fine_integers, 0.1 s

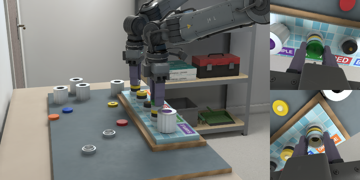R 141 -235 100, 0 0 -100, -48 -88 0, 36. L 141 50 112, 0 0 -100, 0 -100 0, 37. Base. Camera 467 1106 474, -23 -93 -29, -97 24 -1
14067,-23513,9979,-30416,7852,-41,3635,14122,5035,11184,31402,-10,-55,3683,0,0,0

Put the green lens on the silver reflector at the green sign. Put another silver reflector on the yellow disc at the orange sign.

14075,-23481,9600,-30447,7719,-45,5434,14068,5042,10797,31402,-5,-57,5383,-1,-10,-1
